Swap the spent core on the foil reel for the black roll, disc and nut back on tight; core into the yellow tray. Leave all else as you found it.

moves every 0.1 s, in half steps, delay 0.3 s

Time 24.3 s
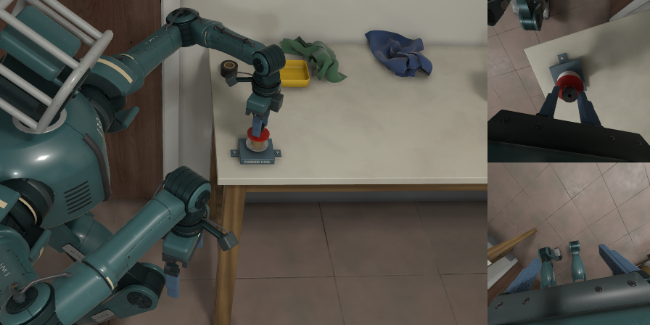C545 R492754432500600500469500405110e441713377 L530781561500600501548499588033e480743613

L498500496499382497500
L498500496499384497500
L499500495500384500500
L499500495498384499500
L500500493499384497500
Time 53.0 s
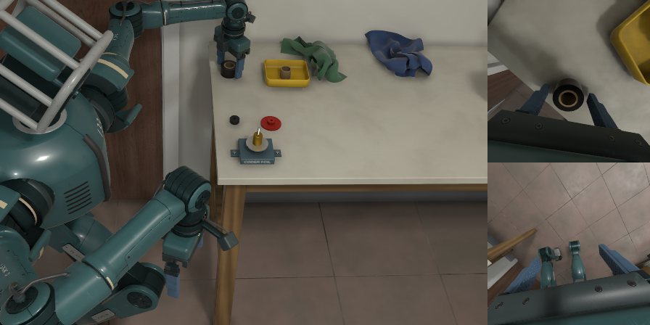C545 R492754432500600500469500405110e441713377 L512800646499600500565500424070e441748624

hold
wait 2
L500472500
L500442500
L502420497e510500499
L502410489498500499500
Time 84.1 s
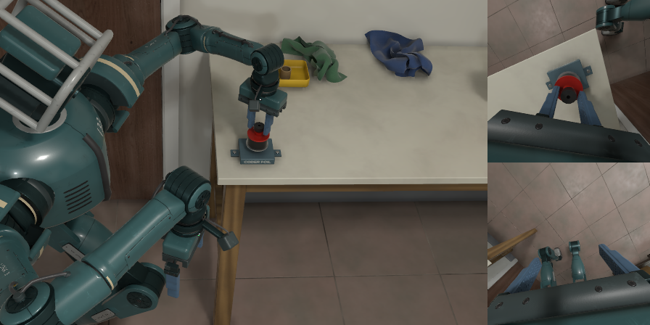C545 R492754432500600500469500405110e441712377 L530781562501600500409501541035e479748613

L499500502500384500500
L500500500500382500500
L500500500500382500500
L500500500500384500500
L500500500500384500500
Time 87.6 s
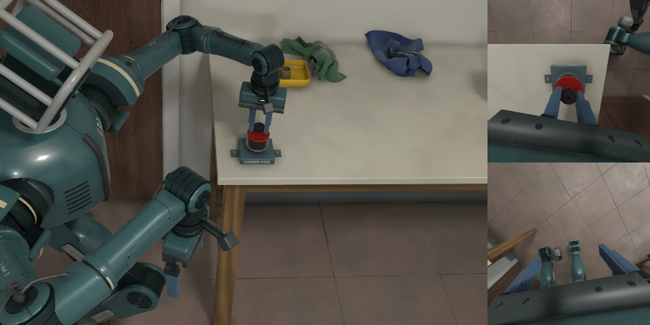C545 R492754432500600500469500405110e441712377 L530781561500600500403500526027e480748612

L501500503501616498500e500496500
L501500503500616500500
L501500503500610500500
L501500503500568500500
L501500503500524500500
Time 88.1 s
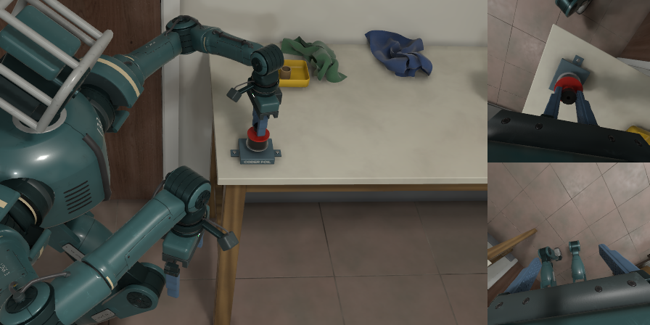C545 R492754432501600500469500405110e441712377 L530781562500600500481500598027e480748612

hold
hold
L502500501500448500510
L502500501500398500508
L502500501500382500500
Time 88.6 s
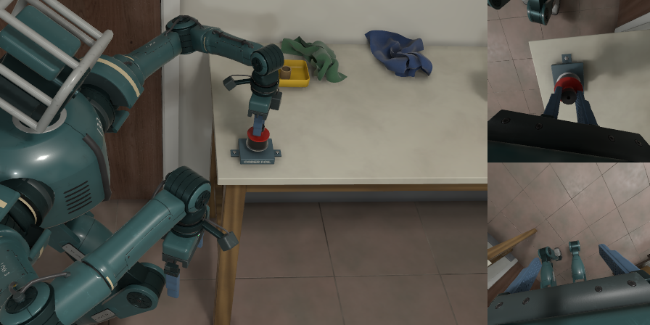C545 R492754432501600500469500405110e441712377 L530781562500600500523500597027e479748612

L500500500500382500500
L500500500500382500500e499494502
L500500500500382500500
L500500500500384500500
L500502500500382500500
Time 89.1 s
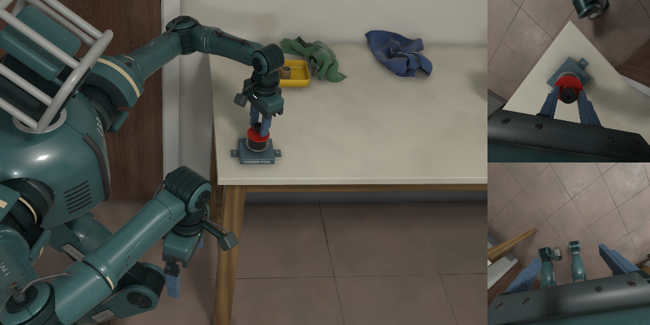C545 R492754432500600500469500405110e441712377 L530781562500600500435501576035e480749612

L500500500500382500500
L500500500500382500500
L500500500500384500500
L500500500500382500500
L500500500500382500500
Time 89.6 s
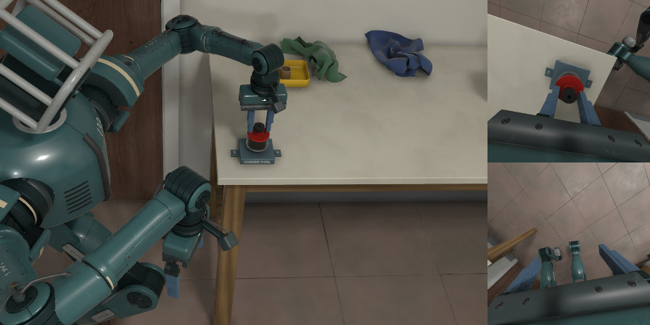C545 R492754432500600500469500405110e441712377 L530781562501600500403500475035e479748613

L500500500500384500500e499496502
L500500500500382500500
L500500500500382500500
L500500500500382500500
L500500500500384500500
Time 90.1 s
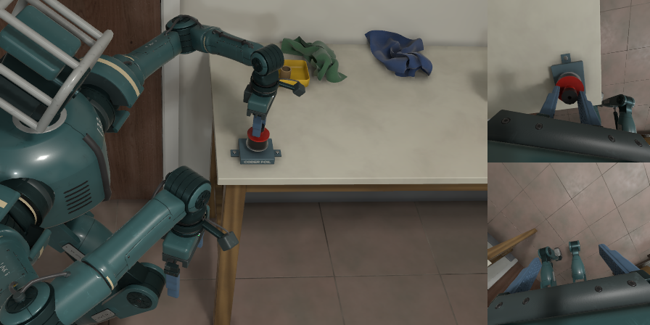C545 R492754432500600500469500405110e441712377 L530781562501600500481500402035e479748613

L500500500500382500500
L500500500500382500500
L500500500500382500500
L500500500500384500500e499494502
L500500500501382498500
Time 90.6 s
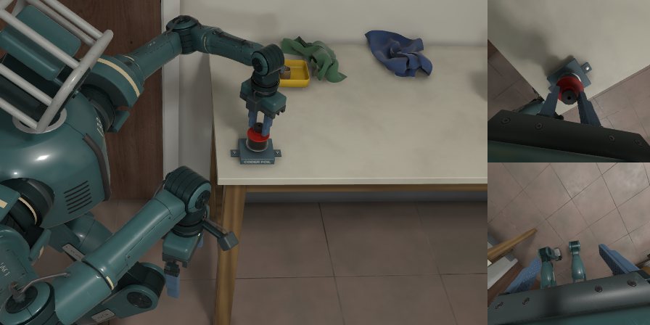C545 R492754432500600500469500405110e441712377 L530781562500600500580500441035e480748612

L500500500501398498488
L500500500500482500500
L500500500500570500500
L500500500500612500500
L500500500500618500500
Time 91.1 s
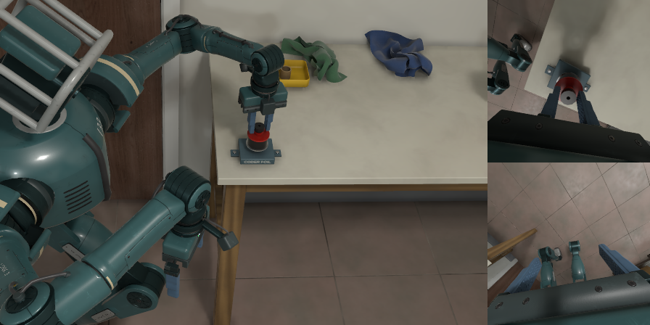C545 R492754432501600500469500405110e441712377 L530781562500600500595500533028e479748613

L500500500499618502500
L500500500499616502500
L497500501500618500500
L497500501500618500500
L497500501502618501500e499496502
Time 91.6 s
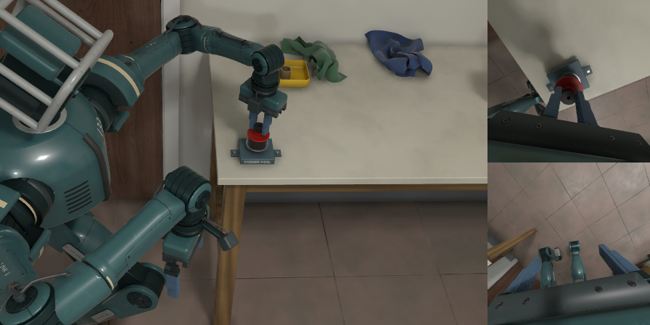C545 R492754432500600500469500405110e441712377 L530781562500600500576500435027e480748612

L497500501502618501500
L499500502501618503500
L498500503501618503500
L498500503502618501500
L498500503500618500500
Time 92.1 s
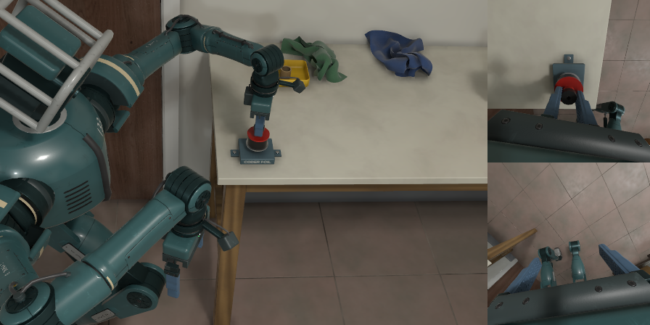C545 R492754432500600500469500405110e441712377 L530781562501600500475500403027e479748613

L498500503500618500500
L498500503500618500500
L499500502500618500500
L500500500502618501500e502492501
L500500500502618501500
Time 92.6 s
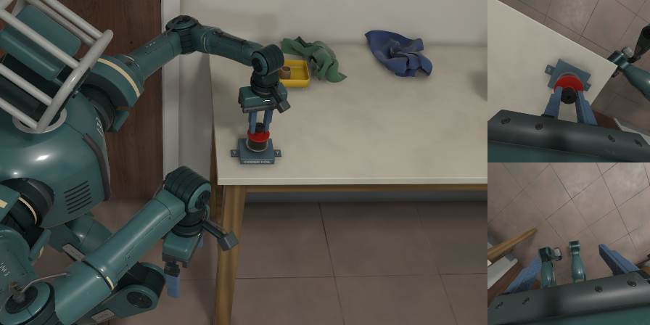C545 R492754432500600500469500405110e441712377 L530781562500600499402500481026e479749613

L500500500500618500500
L497500501500618500500
L497500501500616500500
L497500501500616500500
L497500501500610500500
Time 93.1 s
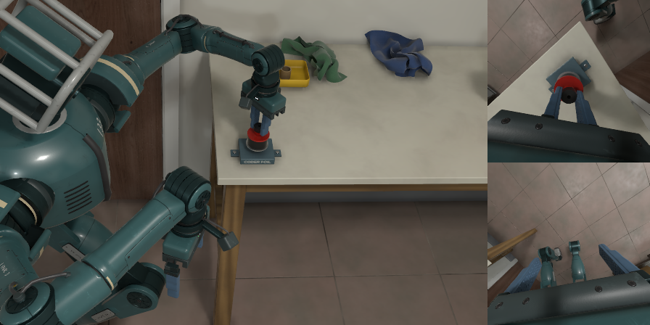C545 R492754432500600500469500405110e441712377 L530781562500600500441500581025e480748613

L497500501500570500500
hold
hold
hold
L500500500500500500500
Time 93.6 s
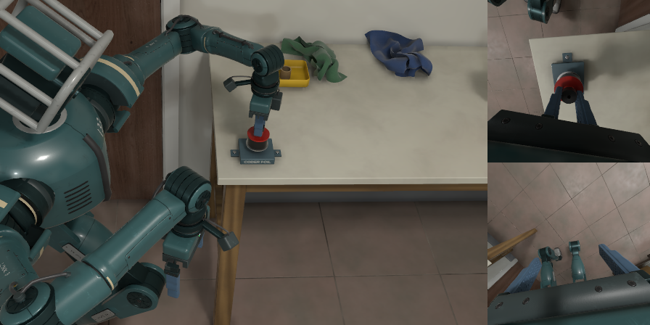C545 R492754432500600500469500405110e441712377 L530781562501600500523500597025e479748613

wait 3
L499500502502450501510
L496500502501400503500
L499500502500384500500
L499500502501382498500
L500500500500382500500
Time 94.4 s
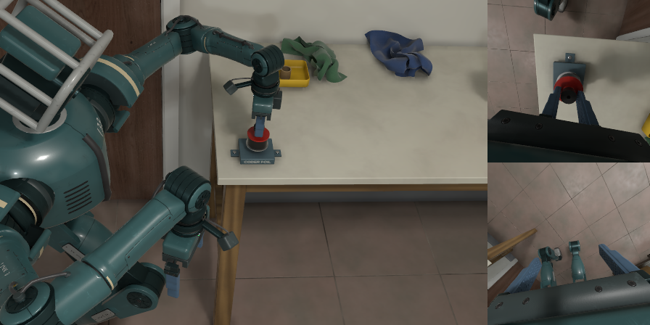C545 R492754432500600500469500405110e441712377 L530781562500600500497500600034e480748612

L500500500500382500500
L500500500500382500500
L500500500500382500500
L500500500500382500500
L500500500501382498500e499494502
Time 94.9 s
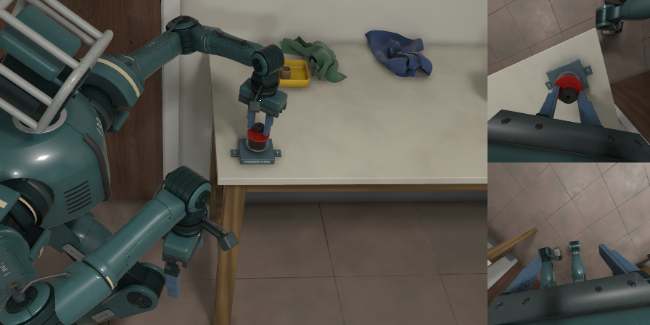C545 R492754432500600500469500405110e441712377 L530781562500600500409500541035e480749612

L500500500501382498500
L500500500500384500500
L500500500500384500500
L501500498500384500500
L500500500498384499500
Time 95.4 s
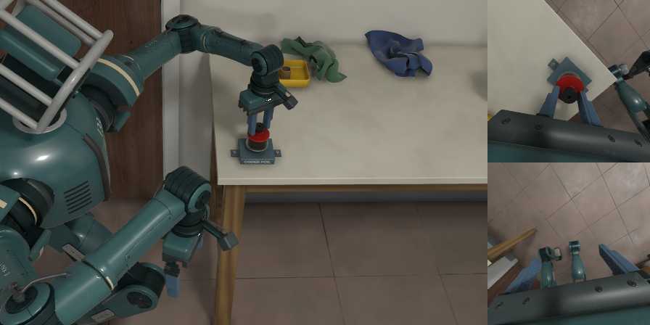C545 R492754432500600500469500405110e441712377 L530781562501600500424501435035e479748613

L500500500500382500500
L500500500500382500500
L500500500500382500500
L500500500500382500500
L500500500500382500500e499492502
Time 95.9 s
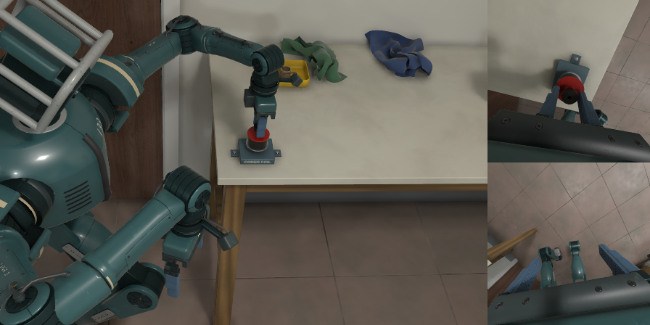C545 R492754432501600500469500405110e441712377 L530781562500600500525500403035e480749612

L500500500501384498500
L500500500501382498500
L500502500500384500500
L500500500500400500482
L500500500500482500500
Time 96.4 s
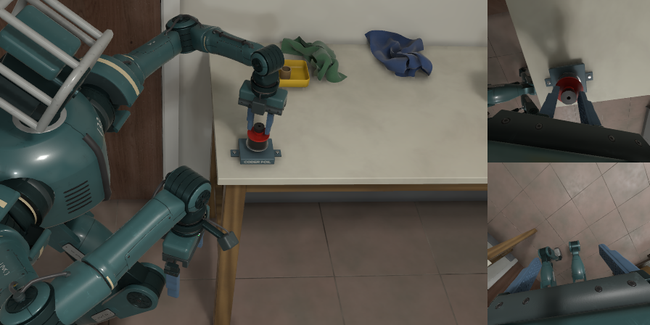C545 R492754432501600500469500405110e441712377 L530781562500600500598500481035e479748613

L500500500500570500500
L500500500500610500500
L500500500500618500500
L500500500500618500500
L498500499499618502500
